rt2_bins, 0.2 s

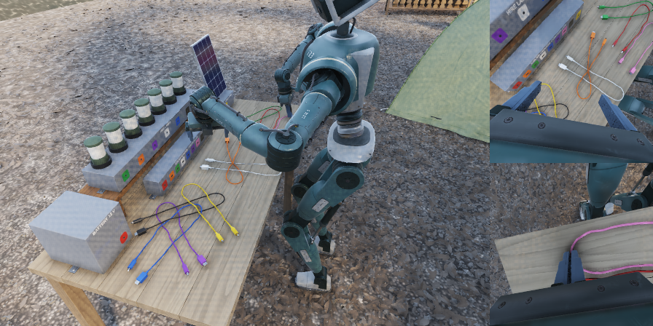R 241 -275 17, -21 0 -98, -1 100 0, 3. L 419 310 225, 20 -43 -88, -91 -42 0, 110. Base. Camera -7 1156 813, 27 -75 -61, -95 -30 -5

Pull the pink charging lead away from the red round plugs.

0 128 128 128 128 128 128 214 128 128 128 128 128 128 0 128 128 128
